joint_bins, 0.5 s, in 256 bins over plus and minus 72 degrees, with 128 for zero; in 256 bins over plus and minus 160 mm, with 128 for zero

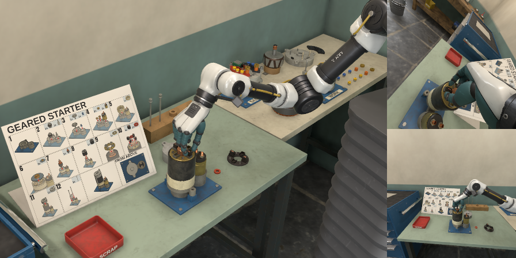R joints 18 22 98 31 -78 -11, 529 -325 185, 2 1 -100, 97 26 3, 9, tips 15 30 124, 15 64 126, 6 44 73, -10 41 65, -22 39 59. Torso joints 449. Base. Camera 1197 760 1107, -44 -71 -56, -86 50 5

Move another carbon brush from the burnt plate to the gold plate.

129 128 129 128 125 129 25 128 128 128 128 128 128 128 127 129 128 127 128 128 128 128 128 128 128 128
